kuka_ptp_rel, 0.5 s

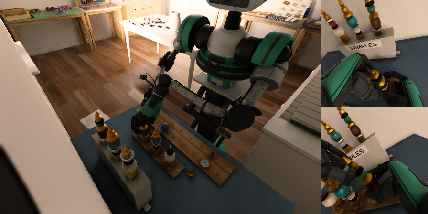R joints 3 40 -30 106 17 -10 94, 494 -89 66, 32 88 -34, 94 -35 -1, 33, tips 16 21 124, 24 69 125, 6 69 125, -10 43 56, -22 42 51. L joints 60 11 -73 99 16 -96 103, 493 -82 136, 14 -24 -96, -90 -43 -3, 21, tips 17 -22 106, 17 -72 108, 7 -43 74, -9 -40 66, -21 -39 60. Torso joints 294. Base. Camera 797 381 702, -50 -56 -66, -75 66 1

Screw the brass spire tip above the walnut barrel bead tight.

R: PTP_REL {A1 0.00, A2 0.10, A3 0.00, A4 -0.03, A5 0.08, A6 0.11, A7 0.04}
R: GRIP(18.1)
L: PTP_REL {A1 0.35, A2 -0.57, A3 -0.33, A4 -0.61, A5 0.07, A6 -0.74, A7 0.69}
L: GRIP(19.3)
L: SET_thumb({thumb_x 0.0, thumb_y -2.5, thumb_z 0.0})
L: SET_index({index_x 0.4, index_y 2.8, index_z 0.3})
